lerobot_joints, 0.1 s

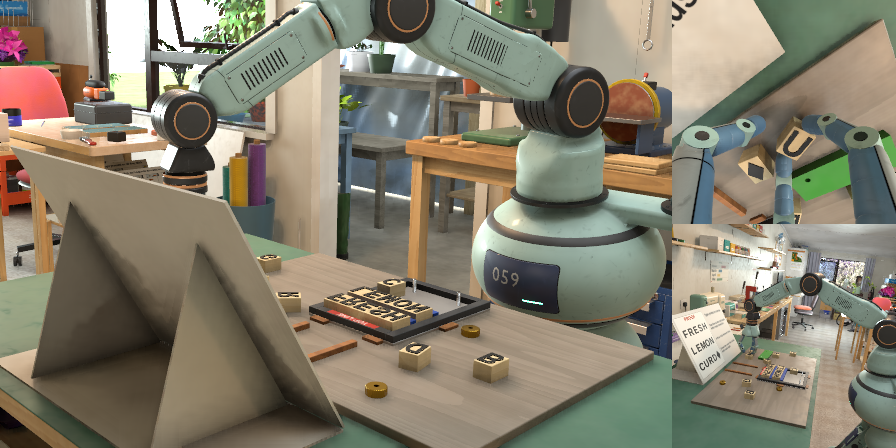R joints 17 55 60 3 58 137, 613 -191 37, 0 0 -100, -91 -41 -1, 42, tips 0 -29 147, 25 14 147, -25 14 147. Torso joints 290. Base. Camera 1264 735 412, -69 -68 -23, -70 71 2
{"j1.pos": 16.9, "j2.pos": 55.3, "j3.pos": 60.2, "j4.pos": 2.6, "j5.pos": 57.7, "j6.pos": 137.4, "grip.pos": 30, "thumb_x.pos": 0.0, "thumb_y.pos": -29.3, "thumb_z.pos": 146.5, "index_x.pos": 25.3, "index_y.pos": 14.2, "index_z.pos": 147.1, "middle_x.pos": -25.2, "middle_y.pos": 14.4, "middle_z.pos": 147.1, "t1.pos": 290.4, "forward.pos": 0.0, "left.pos": 0.0, "turn_left.pos": 0.0}

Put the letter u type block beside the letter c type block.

{"j1.pos": 16.9, "j2.pos": 55.1, "j3.pos": 60.2, "j4.pos": 2.7, "j5.pos": 57.9, "j6.pos": 137.4, "grip.pos": 24, "thumb_x.pos": 0.0, "thumb_y.pos": -27.6, "thumb_z.pos": 146.1, "index_x.pos": 21.8, "index_y.pos": 12.2, "index_z.pos": 145.6, "middle_x.pos": -21.8, "middle_y.pos": 12.3, "middle_z.pos": 145.5, "t1.pos": 290.4, "forward.pos": 0.0, "left.pos": 0.0, "turn_left.pos": 0.0}
